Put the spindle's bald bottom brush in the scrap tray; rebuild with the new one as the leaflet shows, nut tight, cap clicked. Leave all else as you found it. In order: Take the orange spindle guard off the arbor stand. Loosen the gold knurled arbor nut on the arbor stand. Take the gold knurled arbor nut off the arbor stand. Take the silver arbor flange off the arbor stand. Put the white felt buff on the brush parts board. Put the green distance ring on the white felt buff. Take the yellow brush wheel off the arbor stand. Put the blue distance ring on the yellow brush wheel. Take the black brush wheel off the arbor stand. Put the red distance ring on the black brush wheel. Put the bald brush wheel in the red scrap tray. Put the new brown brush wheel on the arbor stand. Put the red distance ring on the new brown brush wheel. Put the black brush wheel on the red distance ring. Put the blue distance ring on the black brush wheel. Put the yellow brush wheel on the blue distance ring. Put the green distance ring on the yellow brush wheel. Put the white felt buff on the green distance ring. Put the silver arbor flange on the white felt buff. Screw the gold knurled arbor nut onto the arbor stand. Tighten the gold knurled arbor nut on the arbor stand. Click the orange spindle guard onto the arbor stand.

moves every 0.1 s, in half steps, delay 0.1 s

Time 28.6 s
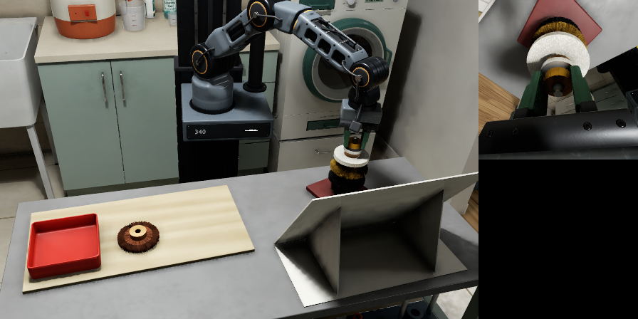C534 R582658507500600500400500506032e524593567

hold
hold
R497500499501500502500
hold
hold
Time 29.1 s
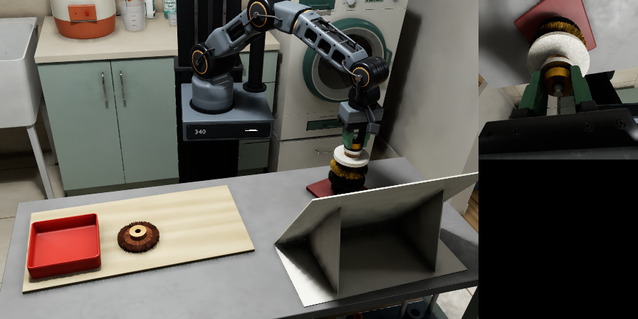C534 R582658507500600500403500476032e524593567

R497500499500500500513
hold
hold
hold
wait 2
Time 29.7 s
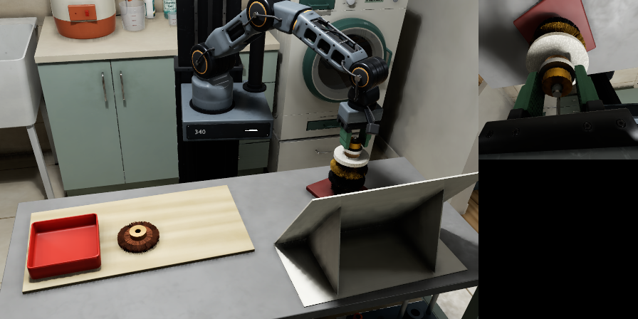C534 R581658507500600500403500476045e524593567

R502500499500508500500
R500500500500548500500
R500500500501590502500
R500498500500608500500
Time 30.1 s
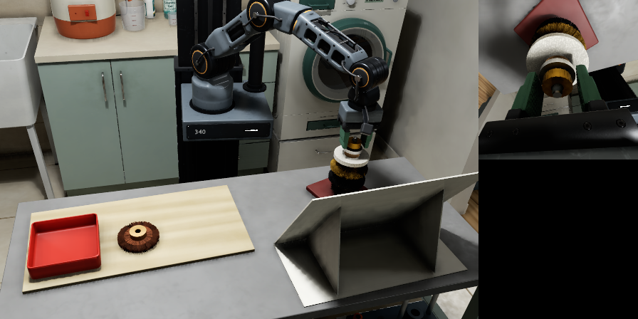C534 R581658507500600500400500499045e524593566

R500500500500612500500
R498500501500614500500
R500500500500614500500
R500500500500614500500
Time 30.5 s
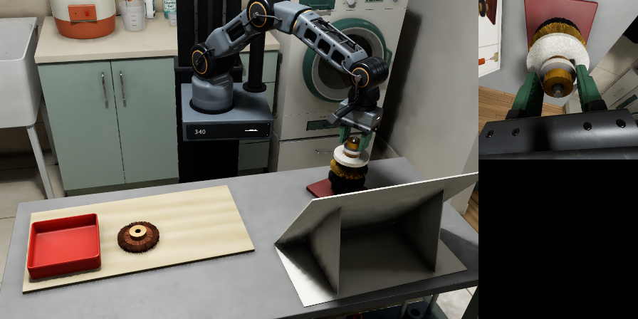C534 R581658507500600500432500573045e524593566

R500500500501612502500
R500500500501612502500
R500500500500614500500
R500500500500614500500
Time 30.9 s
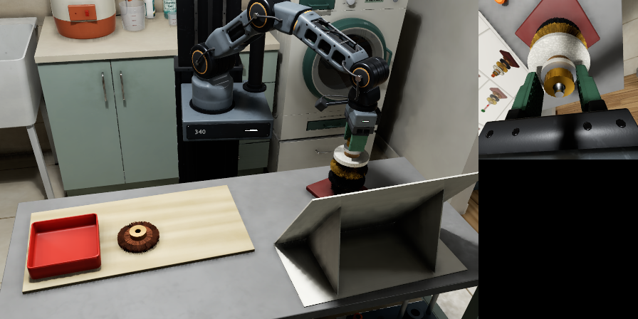C534 R582658507500600500508500600045e524593566

R500500500500614500500
R500500500500612500500
R498500501500612500500
R498498501501614502500
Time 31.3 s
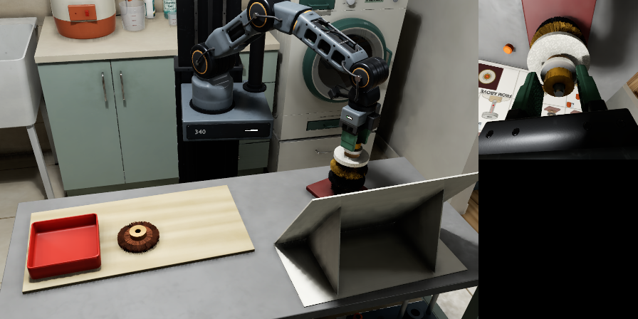C534 R582658507500600500579500561045e524593566

R500500500501612502500
R502500499498612501500
R500500500498614501500
R500500500500614500500
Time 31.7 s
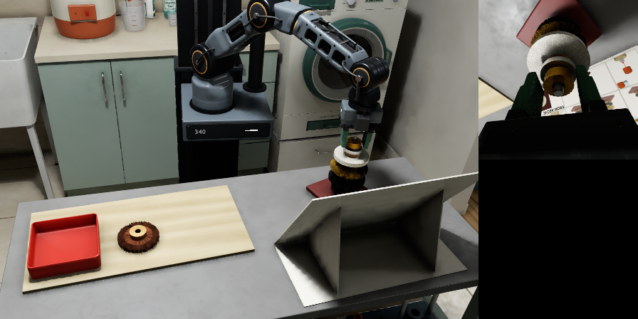C534 R582658507500600500598500482045e524593566

R500500500500614500500
R500500500500614500500
R498500501500614500500
R498500501500612500500
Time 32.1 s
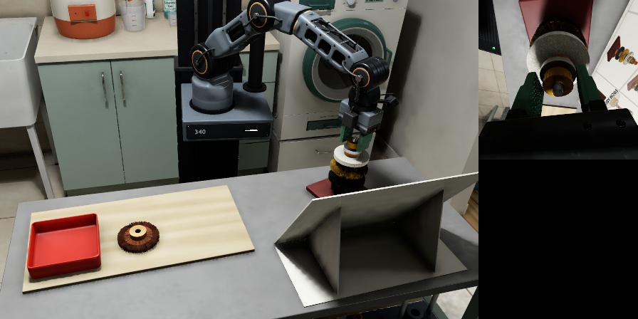C534 R582658507500600500553500415045e524593566

R500500500500612500500
R500498500498612501500
R500500500498606501500
R500500500500568500500
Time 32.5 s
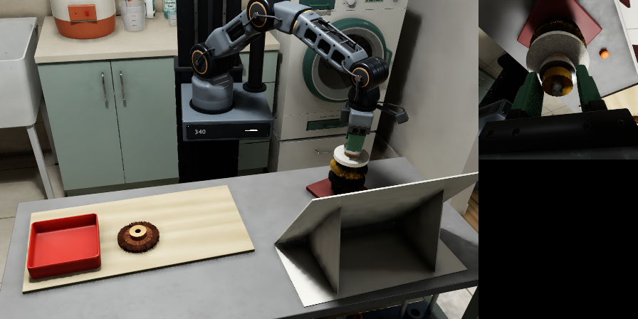C534 R581658507500600500473500404045e524593566

R500500500500526500500
hold
hold
R500498500500498500460
R499500498500500500460
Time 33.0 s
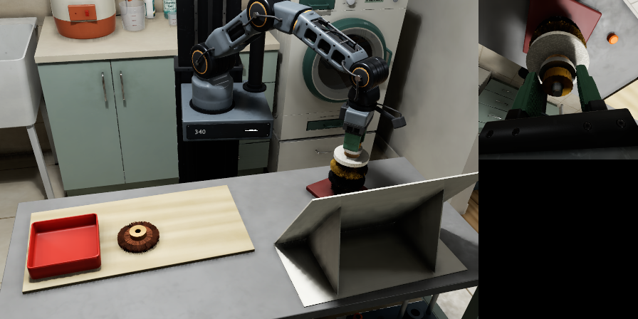C534 R582658507500600500454500411045e524593567

R500500500500500500460
R500500500
R500500500500500500460
hold
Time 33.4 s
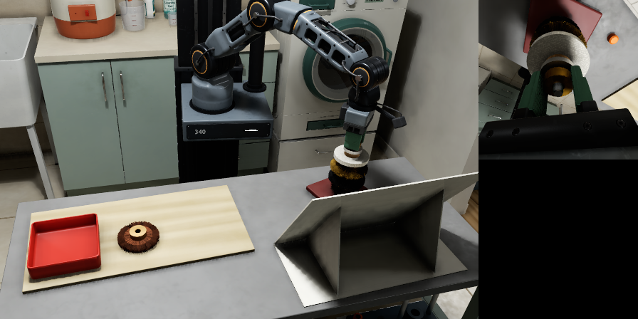C534 R582658507500600500454500411033e524593567

R499500498500492500500
R499500498500454500500
R499500498502412499500
R499500498502390499500
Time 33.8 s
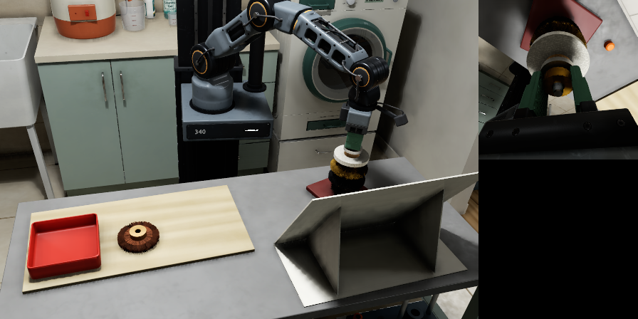C534 R582658507500600500475500403032e524593567

R499500498502386499500
R499500498502386499500
R499500498502386499500
R500500500502388499500
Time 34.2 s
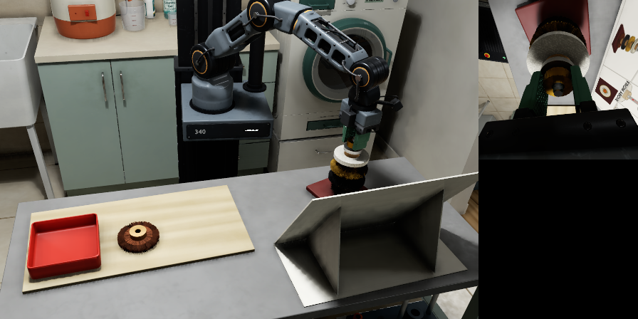C534 R582658507500600499555500417032e524593567

R500500500502388499500
R498500501502386499500
R497500499502386499500
R497500499503386501500
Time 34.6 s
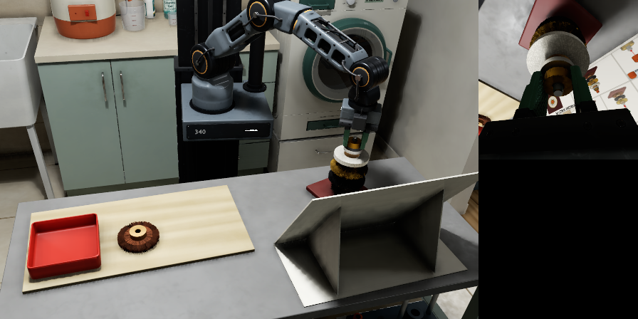C534 R582658507500600499600500495032e524593567

R497500499501388502500
R497500499500388500500
R497500499500386500500
R497500499501386502500
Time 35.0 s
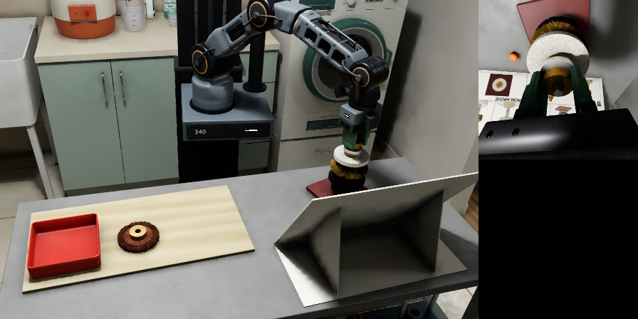C534 R582657507500600500578500563032e524593567

R497500499501386502500
R497500499500386500500
R497500499500386500500
R497500499500386500500
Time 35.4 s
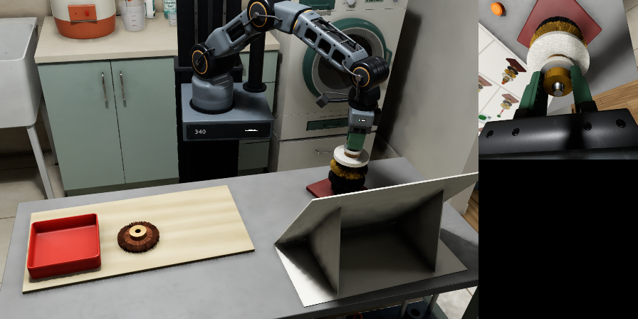C534 R582657507500600500505500600032e524593567

R497500499500388500500
R497500499500388500500
R497500499500386500500
R497500499500386500500
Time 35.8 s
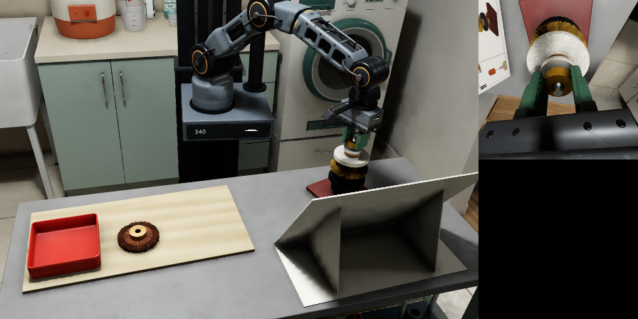C534 R582657507500600500430500571032e524593567

R496500497500388500500
R496500497500386500500
R496500497500392500500
R498500496500434500500
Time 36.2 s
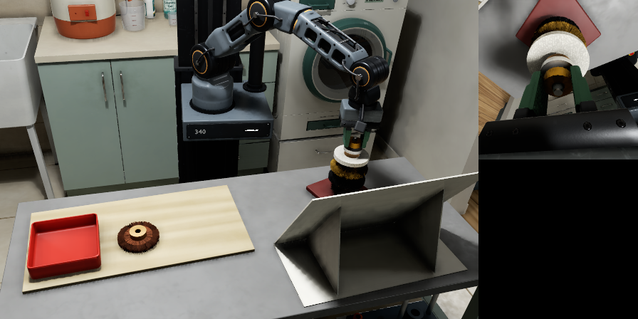C534 R582657507500600500400500496032e524593567

R499500498500476500500
hold
hold
R498500496500500500513
hold
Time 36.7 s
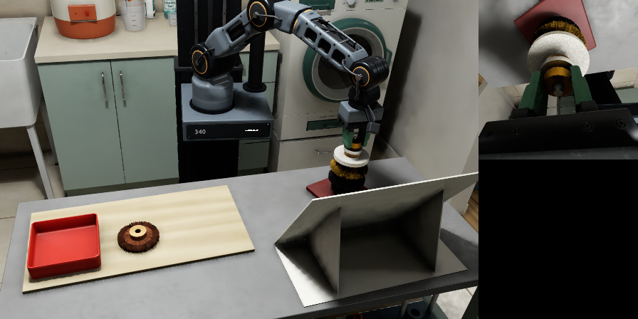C534 R582657507500600500403500476032e524593567

hold
hold
R501500502500508500500
R501500502500548500500
